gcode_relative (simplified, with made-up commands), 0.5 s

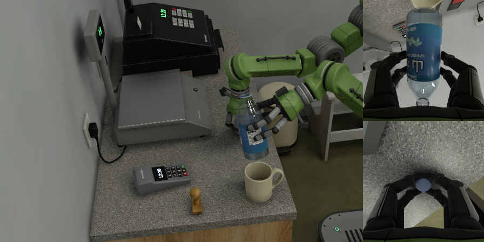R 568 -70 15, 0 0 -100, -77 -64 0, 8, tips 19 -12 145, 18 12 144, -18 12 144, -18 -12 145. L 570 167 222, 89 16 -42, -3 95 30, 60, tips 19 38 146, 18 -38 146, -18 -37 146, -18 37 146. Camera 728 1113 1031, 3 -78 -62, -99 6 -11

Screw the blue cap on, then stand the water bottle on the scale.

T1 G91 G1 X0.8 Y1.3 Z23.7 A0.0 B0.0 C0.5 S17.7
T1 M100 (thumb) 0.4 -15.7 5.7
T1 M100 (index) 0.0 21.0 9.3
T1 M100 (middle) 0.0 20.9 9.3
T1 M100 (ring) 0.0 -19.6 9.7
T2 G91 G1 X48.2 Y-75.2 Z-65.0 A-15.0 B-4.7 C1.1 S45.1
